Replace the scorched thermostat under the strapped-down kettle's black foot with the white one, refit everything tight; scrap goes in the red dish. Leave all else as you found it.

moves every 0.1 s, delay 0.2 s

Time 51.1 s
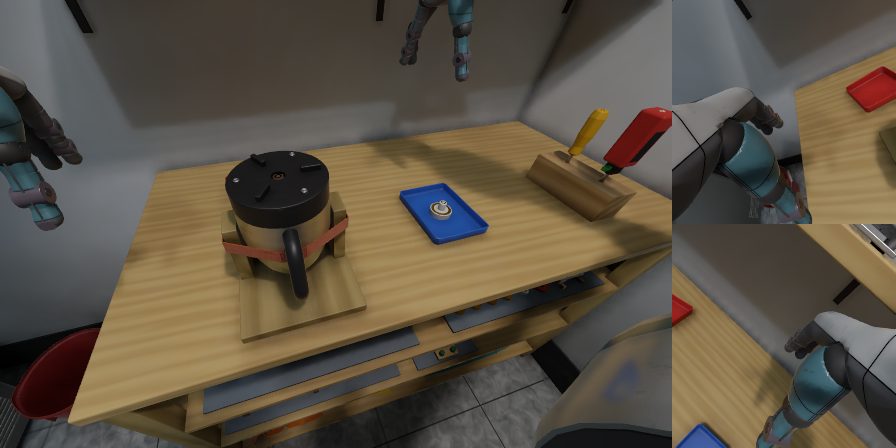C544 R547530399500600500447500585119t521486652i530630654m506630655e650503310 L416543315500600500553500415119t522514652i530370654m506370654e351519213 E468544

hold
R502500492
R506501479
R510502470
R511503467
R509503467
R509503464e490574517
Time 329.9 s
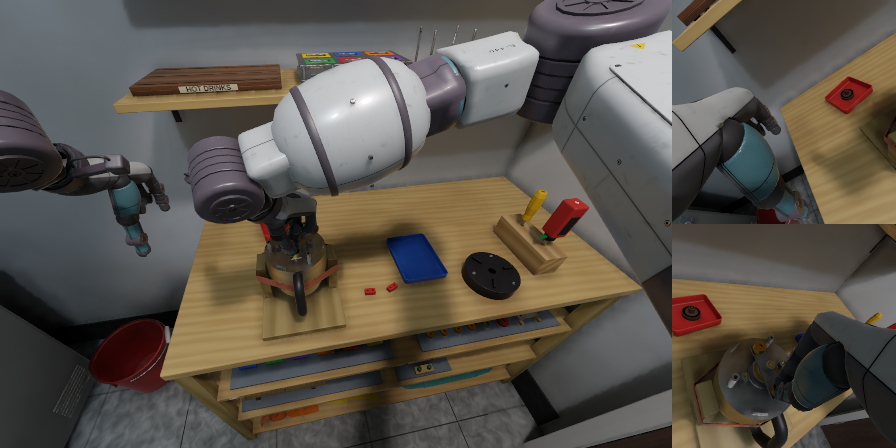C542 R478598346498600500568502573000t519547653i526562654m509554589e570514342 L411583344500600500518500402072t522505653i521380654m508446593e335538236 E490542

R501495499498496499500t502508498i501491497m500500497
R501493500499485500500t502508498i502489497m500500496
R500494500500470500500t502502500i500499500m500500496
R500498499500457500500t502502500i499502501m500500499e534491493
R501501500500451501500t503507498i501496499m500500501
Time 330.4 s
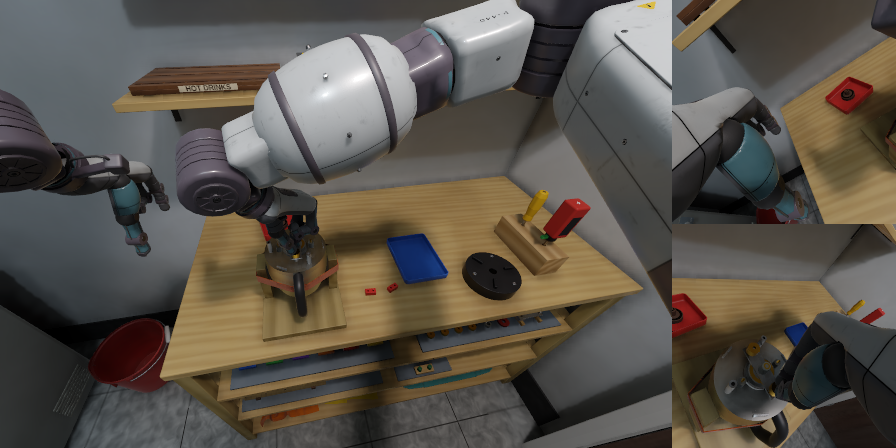C542 R478596345499600499568502573000t519549653i525563655m509554587e564505340 L411583344500600500518500402072t522505653i521380654m508446593e335538234 E490542

R501501501499450501500t503505499i501496499m500500501e553497489
R501501502499450501500t502503499i500498499m500500502
R501500501500450501500m500500503e557505485
R501501500500450502500t502502500i499500500m500500503
R500500501499451502500t502502500i500502501m500500503e550507482
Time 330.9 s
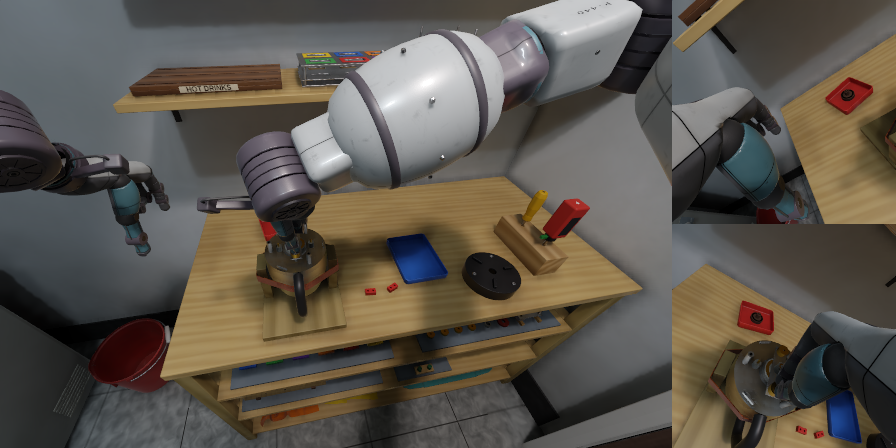C542 R478596345502600498488502599000t520548654i525564655m509554588e586503336 L411583344500600500518500402072t522505653i521380654m508446593e335538235 E490542

R500501501499455502500t502502499m500500503
R499500501499459502500
R499498502499464502500t501502499e517500491
R500501501499468501500t501504499i500498499m500500499
R499500501499471501500t501505499m500500498
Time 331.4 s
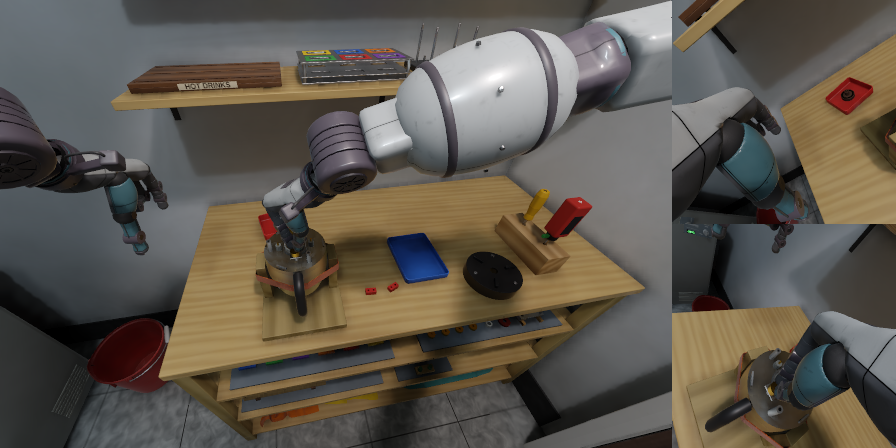C542 R478595345503600500420502560000t520548653i525565655m509554592e607504328 L411582344500600500518500402072t522505653i521380654m508446593e335537234 E490542

R500505500499474501500t501503499i500499500m500500497
R500508501499484501500t502503499i500502500m500500499e500508502
R500514501499496501500m500500501e497506503
R500514500499505500500
R501513499499512500500t501505499i500501500m499500500
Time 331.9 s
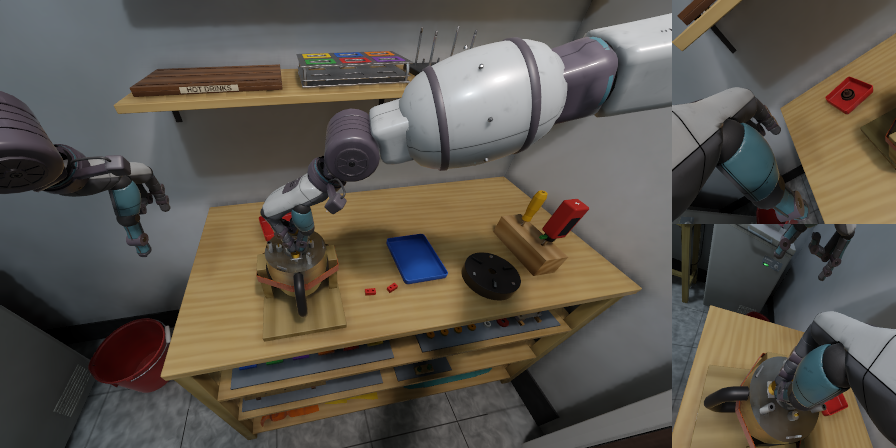C542 R478599345502600500403502523000t520547653i526563655m509554590e609507328 L411583344500600500518500402072t522505653i521380654m508446593e335538235 E490542

R501514499499521499500t502510497i501492497m500500496e504522505
R502514500499528499500t503510498e505533507 Le500501500
R502513500499533500500m500500496
R502513500500537500500i501492497m500500496
R502514499500542500500e477513514
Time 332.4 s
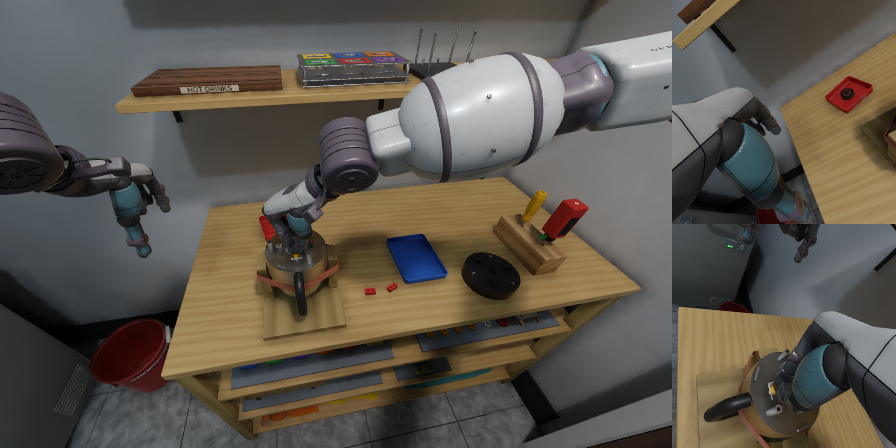C542 R478599346502600499415502553000t518548653i526562654m509554587e610512329 L411584345500600500518500402072t522505653i521380654m508446593e335538235 E490542

R501514499500546500500m500500496e466506517
R501514499500548499500e457506520
R501514499500550499500m500500496e448504520
R501514498500551499500e444507520 Le500501500
R500514498500551499500e444510518
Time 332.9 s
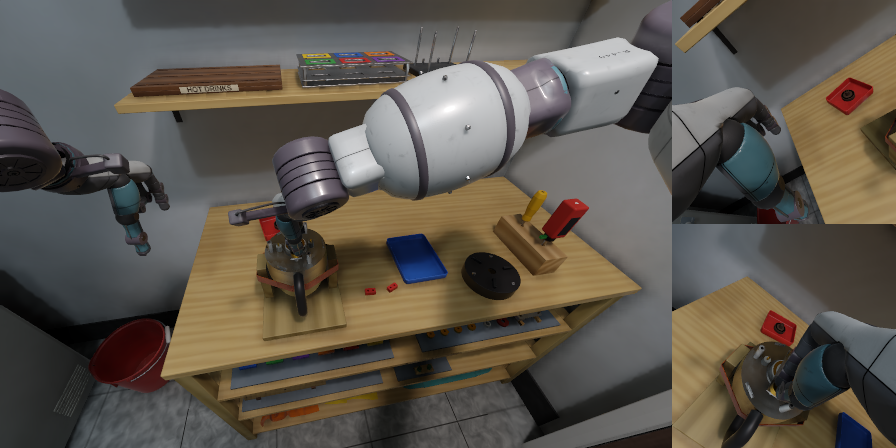C542 R478599346500600498476502597000t517548653i525562654m509554582e598514335 L411583344500600500518500402072t522505653i521380654m508446593e335538235 E490542

R500513497500551498500m500502498e443508515
R499514497500550498500e440490508
R498513497500549498500e439466500
R499507498500536498500e454465495 Le500500500
R498500498500517498500e477480496
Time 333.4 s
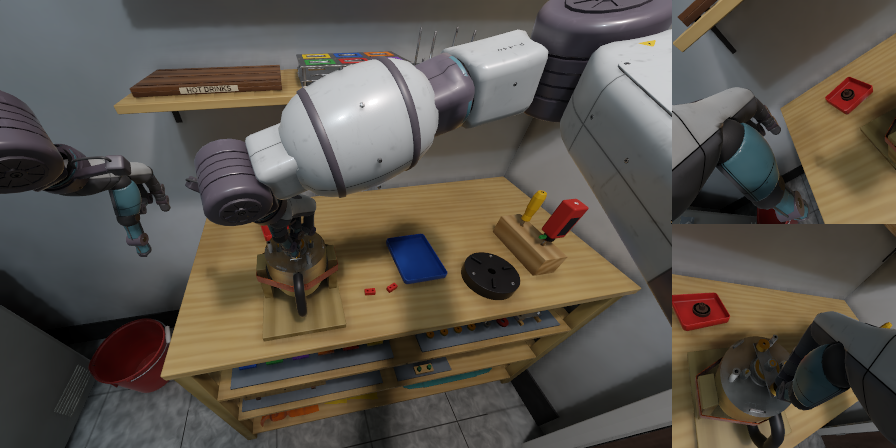C542 R478600346498600498561503579000t518549653i525562654m509556578e572513342 L411583345500600500518500402072t522505653i521380654m508446593e335539235 E490542

R499495499500501499500
R499493500500492500500
R499493500500477500500t503501500i500501501m500499501e515491496
R500497500500459500500i499504501m500498506e530490493
R500499500500447501500m500498509e549500493
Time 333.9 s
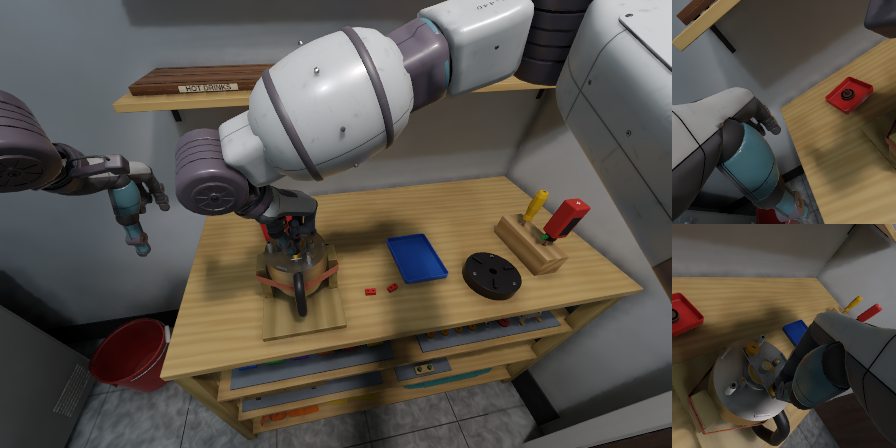C542 R478597345499600498572502570000t518547654i526561654m509556578e562501339 L411583344500600500518500402072t522505653i521380654m508446593e335538234 E490542

R501501501500444501500m500499510
R502499503500444502500m500500507e565510488
R501501501500444502500m500500505e564508484
R500500500500446502500
R499499500500451502500m500500502e550508483
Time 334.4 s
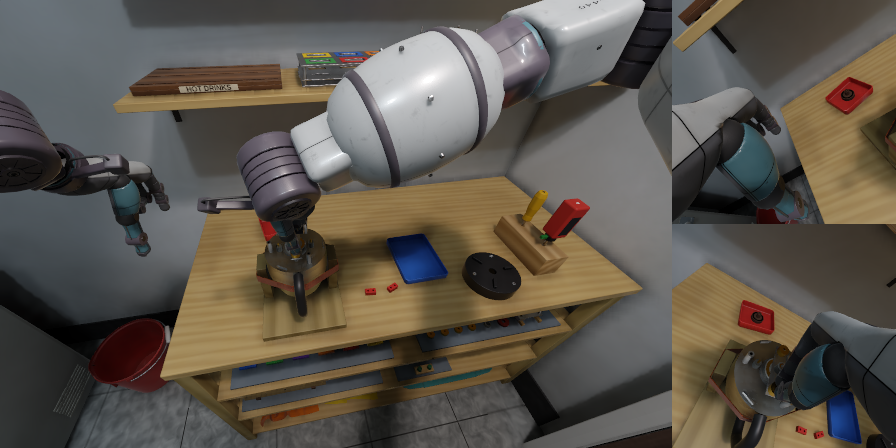C542 R478597345502600498487503599000t519547654i525563654m509554590e585501335 L411583344500600500518500402072t522505653i521380654m508446593e335538235 E490542

R499499501499456502500
R500500501499462502500e526501488
R500500502499467502500
R500500501499469502500i500503501
R499501500499470501500t502502499
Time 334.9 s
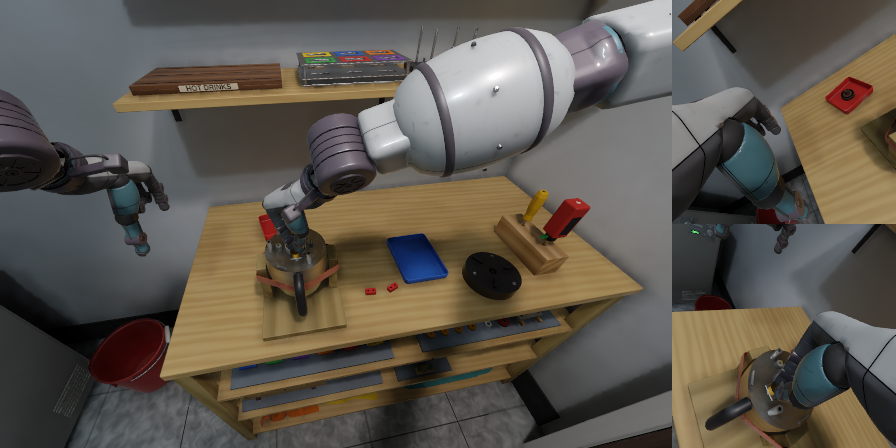C542 R478596345503600500419503559000t519547654i525563654m509554592e606503328 L411583344500600500518500402072t522505653i521380654m508446593e335538235 E490542

R499500501499471501500
R499500501499472501500t502504499i500498499e509530505
R499501501499472501500t502507498i501494498m500500498e508549509
R500501500498478501500t502506499i501495499m500499496e506546508
Rt502504499i501497499
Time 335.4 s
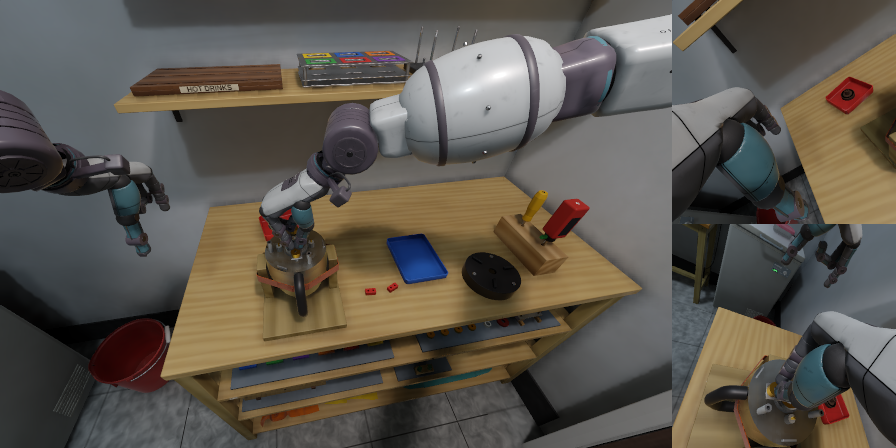C542 R478596345502600501401502510000t520549653i525565655m509554592e610508328 L411583344500600500518500402072t522505653i521380654m508446593e335538235 E490542

R500500500499497500500m500500496
Rt501501500i499500500
R499500499500500500500i499502500m500501501
Rt501502499m500501503
Ri500501500m500500504
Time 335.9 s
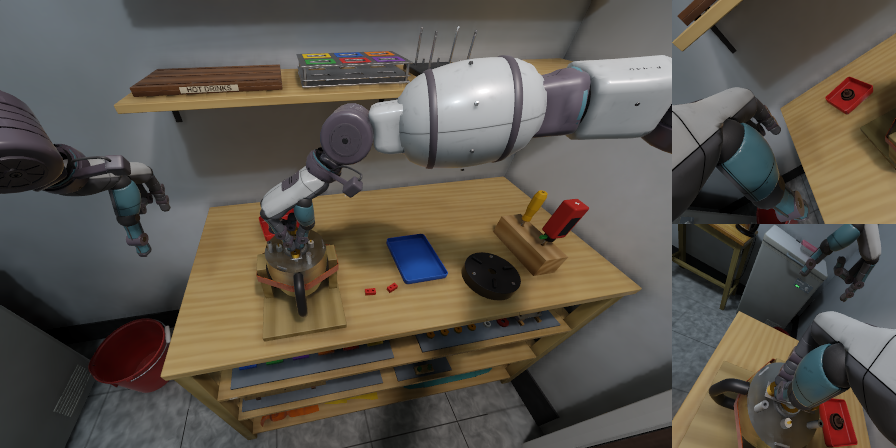C542 R478597346502600500400502495000t520548654i526564655m509554587e611520330 L411583344500600500518500402072t522505653i521380654m508446593e335538235 E490542

Rt501502499i500502501m500500503
Rt501503499
R500500500t501504499i500501500
R500500500500501500500t501506498i501496498m500500498
R501501500500507500500t501508498i501493498m500500496
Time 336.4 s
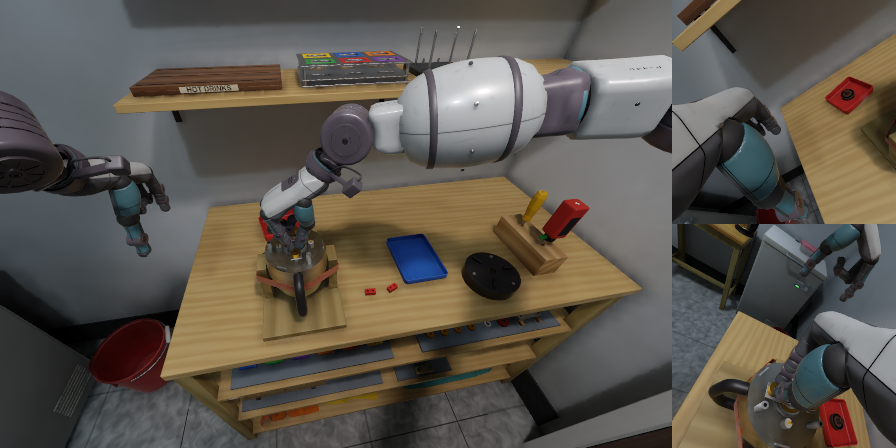C542 R477597345502600500400502495000t520548653i525565655m509554591e611520330 L411583344500600500518500402072t522505653i521380654m508446593e335538235 E490542

R501502500501512500500t501504499i501497499
R501507500501510500500m500500496
R501513499500505500500t501502499i500498499m500500497
R501514500500506500500t501502499i500502500m500500499
R501514500500510500500t501504499i499502500m500500502
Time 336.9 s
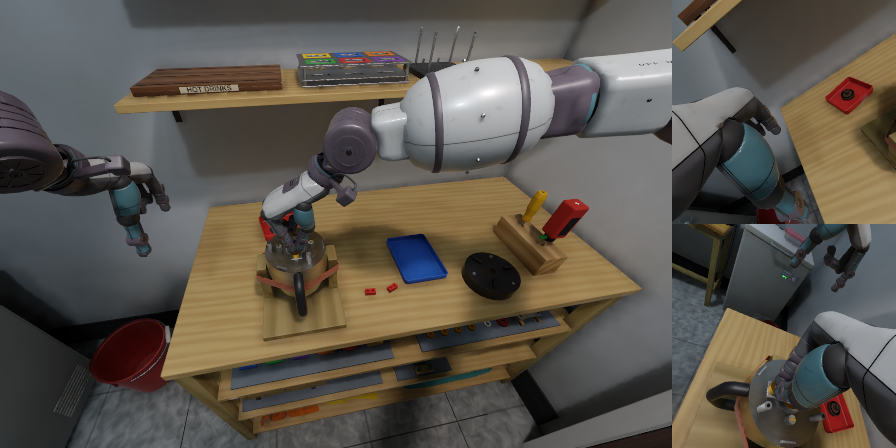C542 R478598346502600500400502508000t520548653i526563655m509554587e612517329 L411583344500600500518500402072t522505653i521380654m508446593e335538235 E490542

R502515500500518499500t502508498i500499500e501509501
R503515500499525498500t502509498m500501500e503519502
R503515501499529498500m500500498e502519503
R503516501499532499500t502507499e494514505
R503516500499536499500i500499500e489510508
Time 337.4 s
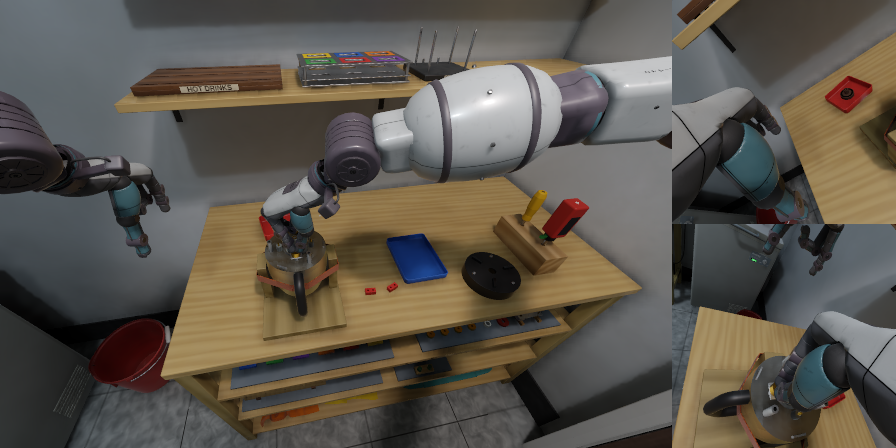C542 R477598346501600500407501537000t520547653i526562654m509555587e613519330 L411583344500600500518500402072t522505653i521380654m508446593e335538236 E490542

R503516499499539499500t502506499m500500501
R502516499499543498500t502504499i500501500m500500503
R502516499498547498500m500500504e458507520
R501516499498551498500m500500504e448505523
R501515498499553498500m500500503e443506523
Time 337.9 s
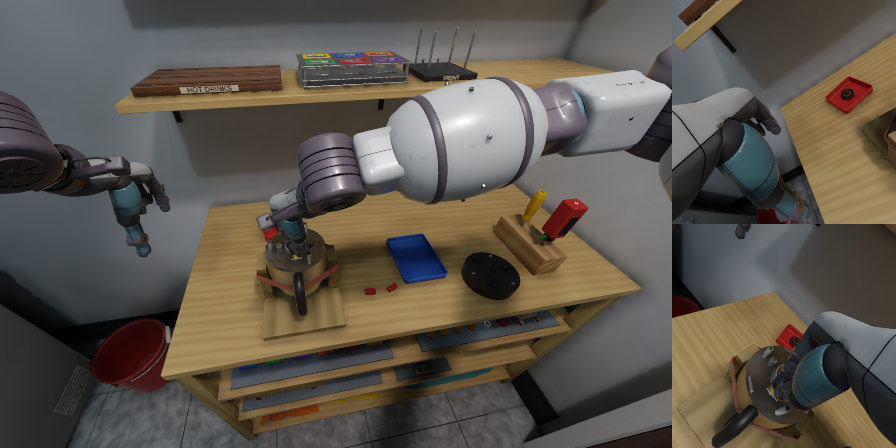C542 R478599346499600499452500587000t520548654i526562654m509554588e607523333 L411583345500600500518500402072t522505653i521380654m508446593e335538236 E490542

R501515497499553498500t502505499e438510520
R500515497498553498500e436493515
R499515497498553498500e433467508
R499515497498553497500e429446499
R499510497498541498500e448454495
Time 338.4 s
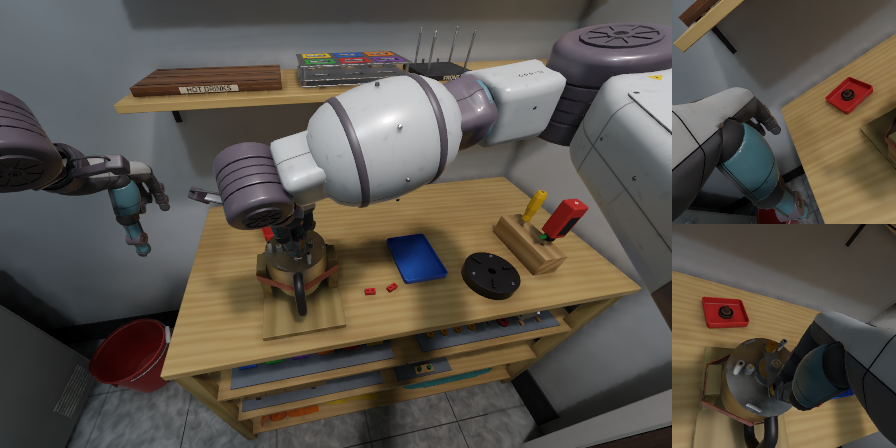C542 R478598346497600500542502591000t519547654i526561654m509554591e580521342 L411583344500600500518500402072t522505653i521380654m508446593e335538235 E490542

R499502498498520498500e474475495 Le500498500
R499497499499502499500
R501494499499493499500
R500493500499479500500t502503499m500500501
R500498500499462500500i499501500e529490494
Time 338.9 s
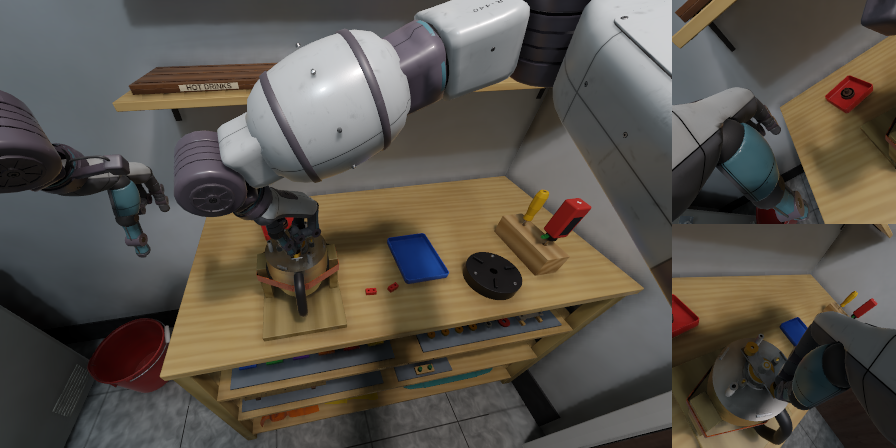C542 R478597344499600500576501565000t520548654i526563655m509554591e562502339 L411583344500600500518500402072t522505653i521380654m508446593e335537234 E490542

R500501500500450500500e544499494 Le500503500
R501500500500446501500t502505499i499500500
R502502501500446501500t502506499m500500499
R501499502500446501500e560506485
R500500501500448501500t502505499
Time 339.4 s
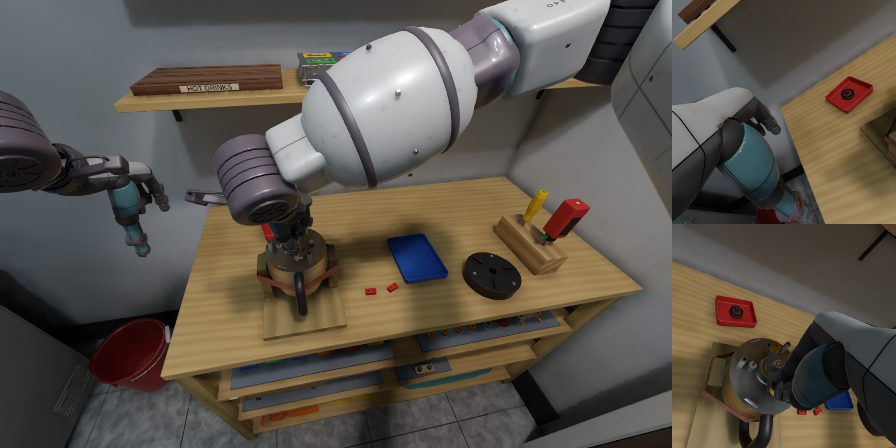C542 R478596345501600498512502599000t520547654i525563655m509554592e578501337 L411583344500600500518500402072t522505653i521380654m508446593e335538235 E490542

R500500500499449502500t502503499i500499500e554509482
R500501500499453502500t501502499i500501500m500500501
R500500501499459502500t501503499i500499500e531501486
R500501501499464501500t502505499i501497499m500500499
R499500501499466501500m500500497
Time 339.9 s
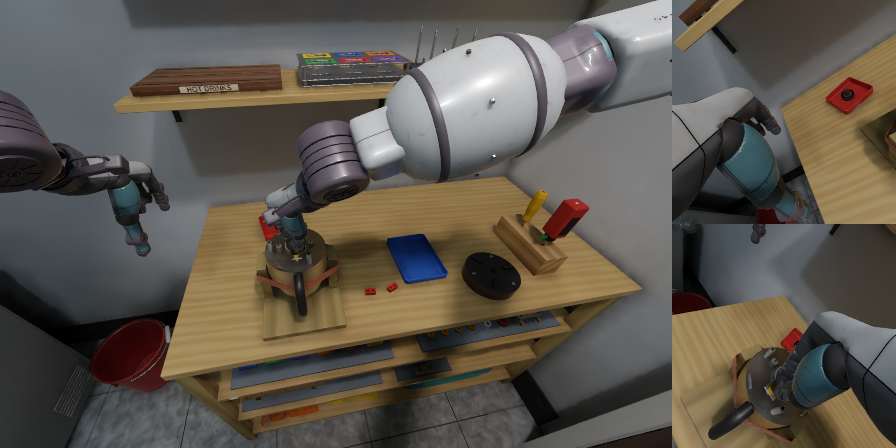C542 R478596345503600499431502572000t520548653i525565655m509554592e603504330 L411583344500600500518500402072t522505653i521380654m508446593e335538235 E490542

R499499501499469501500m500500496e507498496
R499500501499471502500m500500496
R499500501499472502500m500500497e506523504
R499505500499478501500t501503499m500500498e507534507
R500512501499489500500
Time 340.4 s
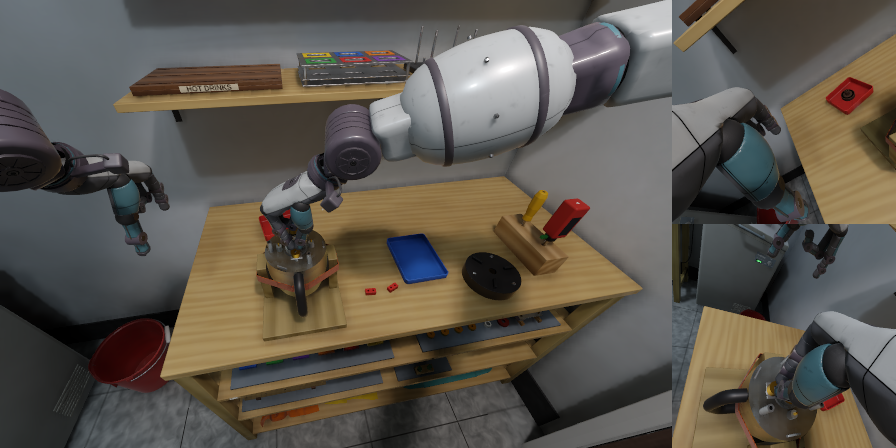C542 R478596345502600501403502523000t520550653i526565655m509554587e609503327 L411583344500600500518500402072t522505653i521380654m508446593e335538235 E490542

R500516500499499500500m500500499
R500513499500507500500i501494498
R501514499500514499500t502507497i502492497m500500499e501502501
R502515499499522499500t502508497i501491497m500500497e504515502 Le500501500
R502515499498527499500m500500496e508530503
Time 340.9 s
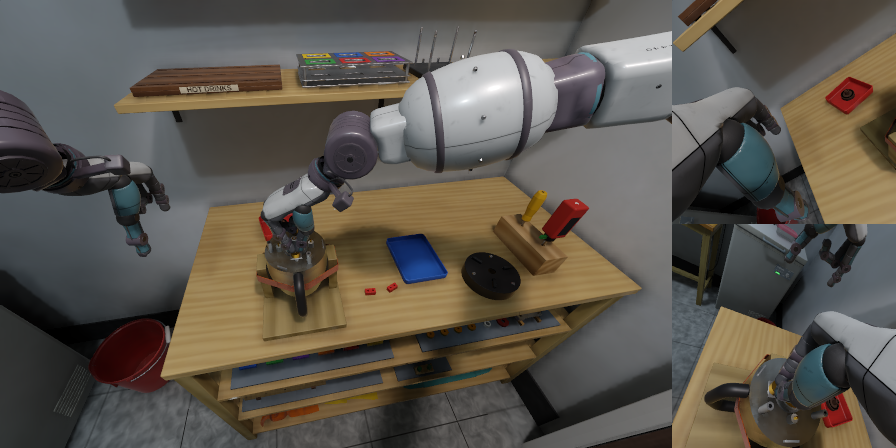C542 R477599346501600501401501515000t519548653i526564655m509554586e610512329 L411583345500600500518500402072t522505653i521380654m508446593e335538235 E490542

R503514499499529499500t503509498e505539505 Le500500500
R503514499500533499500m500501497e500533507
R503514499500538499500i501491497m500501497e489523510
R502514499500541499500e479512513
R502514498499545499500e467508517
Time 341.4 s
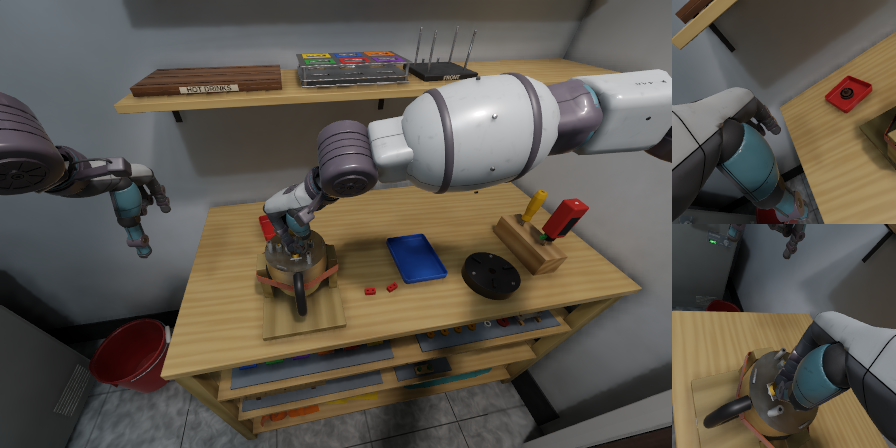C542 R477599346501600499421501562000t519549653i525563655m509555581e612523330 L411584344500600500518500402072t522505653i521380654m508446593e335538235 E490542

R501514498499549499500m500501499e456507521
R501514498500552499500e445505522
R501514498500554498500e440507522
R500514497500554498500e438506519
R499514497499554498500e434483513
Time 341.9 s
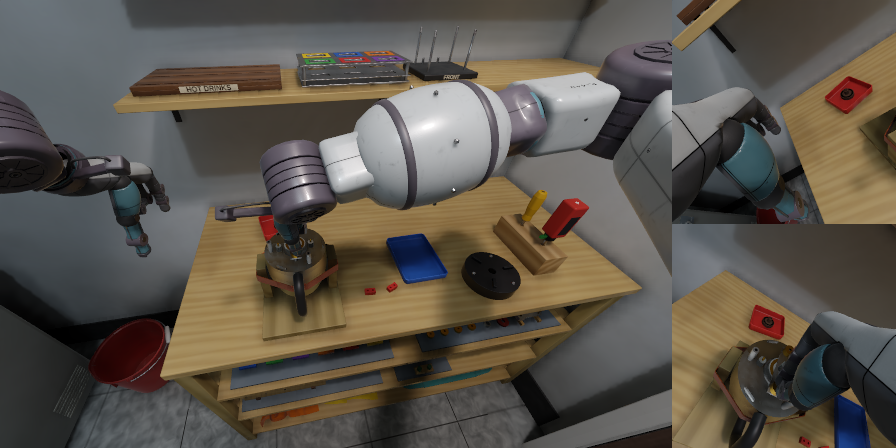C542 R478599346499600499493501600000t518550653i525563655m509556578e596525338 L411583344500600500518500402072t522505653i521380654m508446593e335538235 E490542

R499514497499553498500e432457505
R499512497500550498500e438452499
R498505498500533498500e461473498
R498498499e483487498
R499494500499498499500e497492498
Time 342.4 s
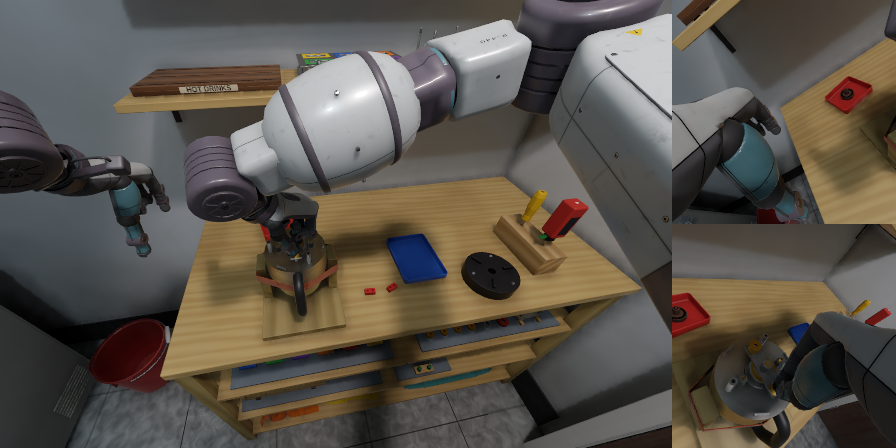C542 R479599345498600500575502566000t518550653i525563655m509556578e567510342 L411583344500600500518500402072t522505653i521380654m508446593e335538236 E490542

R500493499500488500500
R499494499500471500500t503503500i500499500m500499502
R500498500500454500500i500501500m500498506e537492493
R501500502500446501500m500498509e550491489
R502500502500444501500t503502500i500502501m500499509
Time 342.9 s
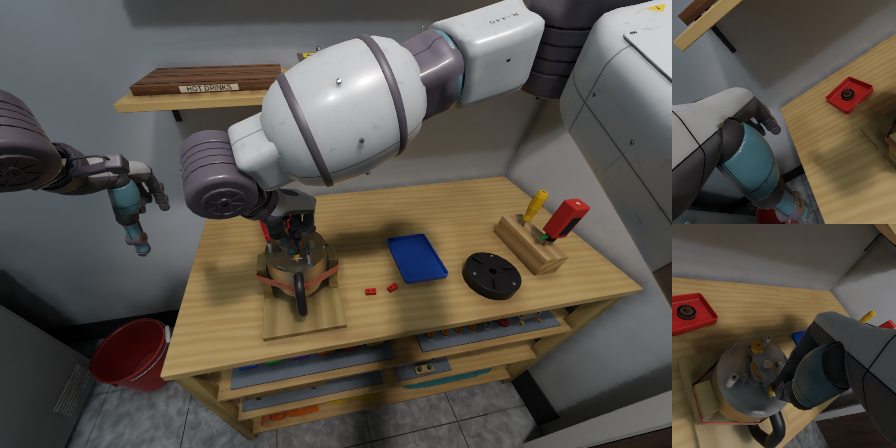C542 R478596345500600498557502582000t519548654i525563655m509556579e567505340 L411583344500600500518500402072t522505653i521380654m508446593e335538235 E490542

R501501501500443501500m500500507e562504485
R500499502500444502500t502503499m500500505
R500500501500448502500t502505499i500496499m500500502e555509482
R500501500499452502500i500496499m500500499
R499499501499457502500t502504499m500500497e535502485
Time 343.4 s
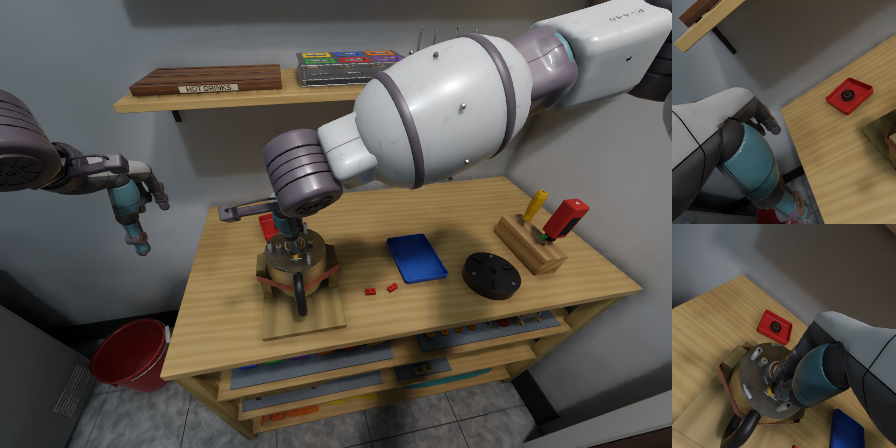C542 R478597345503600499462502592000t520549654i525566655m509554591e594504334 L411583344500600500518500402072t522505653i521380654m508446593e335538235 E490542

R500501501499463502500t502503499i501498499m500500498
R500500501499467502500t501502500i500499500m500500501
R500499501499469502500e510498494
R499499501499471501500t502502499i500501500m500500503
R499500501499472501500i500501500e506516502
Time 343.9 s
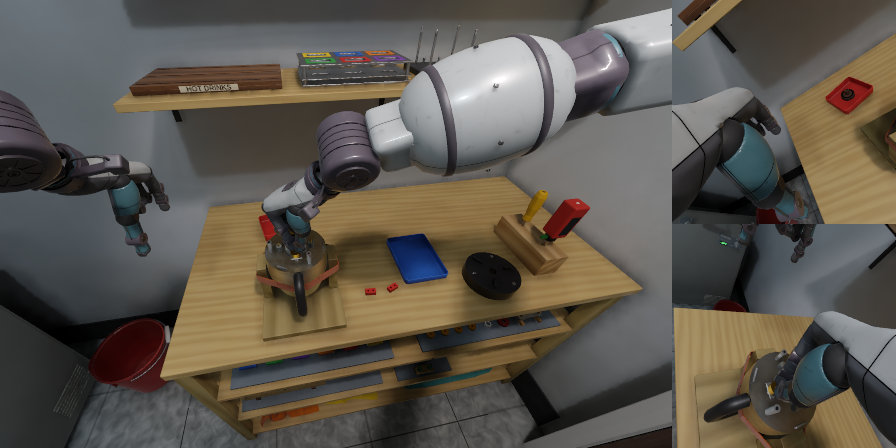C542 R478596345503600500411502546000t520548654i525564655m509554590e609506328 L411583344500600500518500402072t522505653i521380654m508446593e335538235 E490542

R498501501499472501500e508538507 Le500501500
R499501501499473501500t501502499e506550509
R500500501499482501500t501503499
R501502500i500502500
Rt501504499
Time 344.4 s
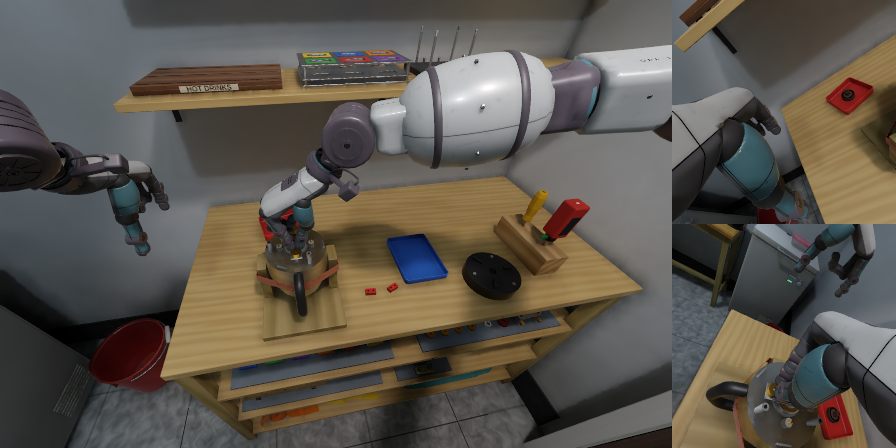C542 R477596345502600501400502498000t520547654i526563655m509554592e611517329 L411583344500600500518500402072t522505653i521380654m508446593e335538235 E490542

hold
hold
hold
Rt501503499
hold
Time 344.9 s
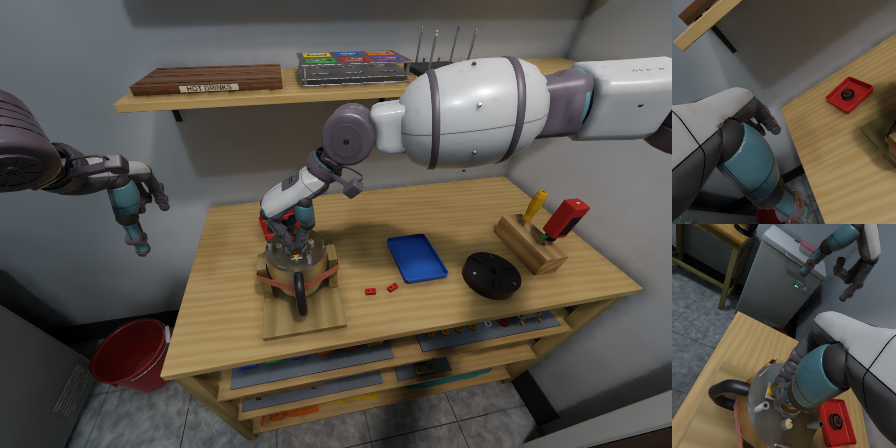C542 R478596345501600500400501496000t520547654i526563655m509554592e612520330 L411583344500600500518500402072t522505653i521380654m508446593e335538235 E490542

hold
Rm500500499
hold
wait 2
R501500500500512499500
R501501501500524499500
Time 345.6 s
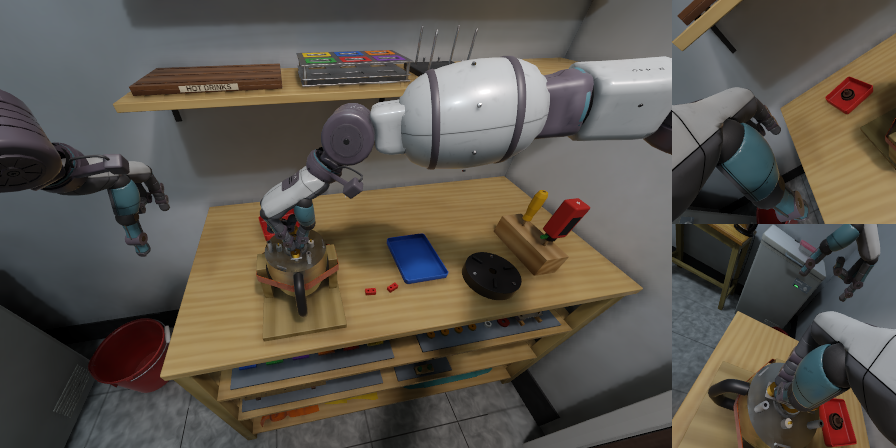C542 R478596345501600500400501496000t520547653i526562654m509554591e612520330 L411583344500600500518500402072t522505653i521380654m508446593e335538235 E490542

R501500500500530500500e503486495 Le500501500
R501500499500532500500e505508499 Le500502500
R501500499500533500500e504530503
R501501500501534500500t501503499i500503501e498530506
R501506501501525500500
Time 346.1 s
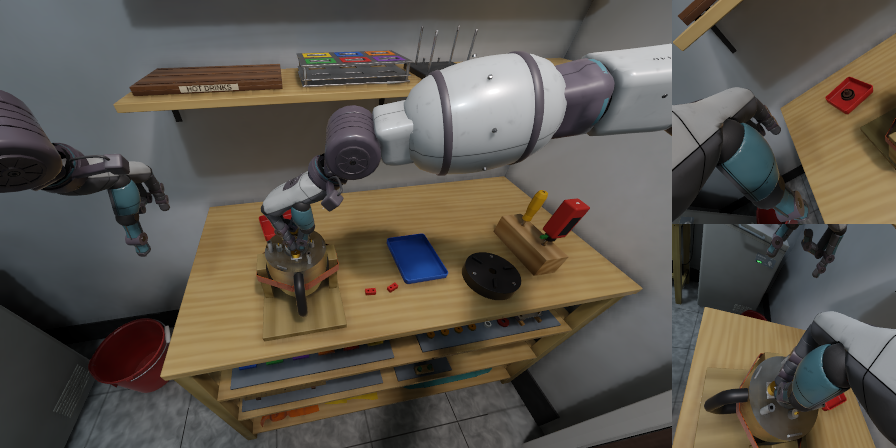C542 R478596346502600499406503534000t520547653i526562654m509554591e613517329 L411583344500600500518500402072t522505653i521380654m508446593e335539235 E490542

R500512500501512500500
R499515499501506499500t501504498i501499499m500500498
R500513499500508499500t501505499m500500497
R501514499500521499500t502509498i501492497m500500496
R501514499499535499500m500500496e475506513
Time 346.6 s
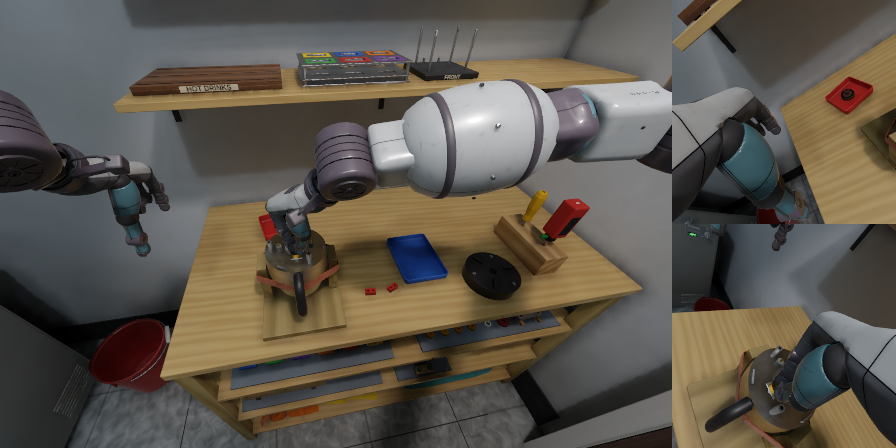C542 R478599346501600499424501565000t520547653i526563655m509554591e612526331 L411583344500600500518500402072t522505653i521380654m508446593e335539235 E490542

R501514498499544499500t503509498m500500496e463505518
R501514498500547498500i501492497m500500496e455505520 Le499497500
R501514498500547498500t504508498e450508521
R500514498500547498500t504509498m500500496e446509519
R500514497499547498500e445503516
